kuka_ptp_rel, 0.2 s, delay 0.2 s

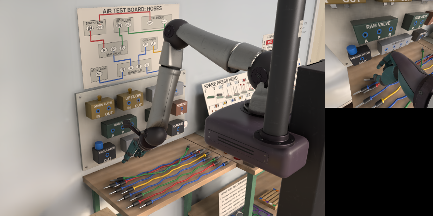R joints -3 79 18 101 27 -55 28, 573 133 953, 41 40 -82, 70 -71 0, 9, tips 15 30 124, 16 64 125, 7 44 74, -10 40 66, -21 39 59. Torso joints 966. Base. Camera -405 790 1604, 71 -61 -35, -66 -75 0

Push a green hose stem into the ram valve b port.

PTP_REL {A1 1.01, A2 2.94, A3 -0.82, A4 -3.37, A5 -7.14, A6 1.91, A7 1.02}
GRIP(9.2)
